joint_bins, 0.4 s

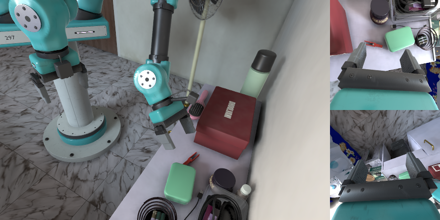R joints -23 57 103 -36 33 35, 612 0 215, 0 0 -100, -34 94 0, 94. L joints 12 68 88 -147 33 -37, 815 263 112, 68 21 -71, 33 -94 3, 84. Camera 1103 31 521, -65 39 -65, 45 89 8

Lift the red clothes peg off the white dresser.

128 128 128 128 128 128 255 131 135 120 120 127 126 228
